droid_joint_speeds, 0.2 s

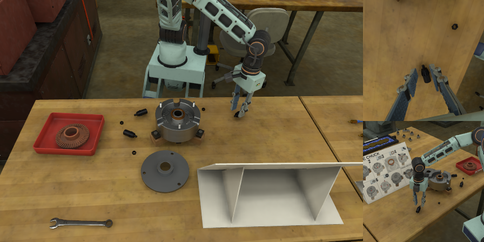R joints 5 34 67 107 -36 63 123, 346 322 923, 0 0 -100, -73 -69 0, 34. Torso joints 274. Base. Camera 1079 175 1583, -68 -7 -73, -16 99 6

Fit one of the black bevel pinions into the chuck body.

[-0.08, 0.07, -0.12, 0.09, -0.10, -0.15, 0.03, 0.75, 0.000, 0.000, 0.000, 0.00]
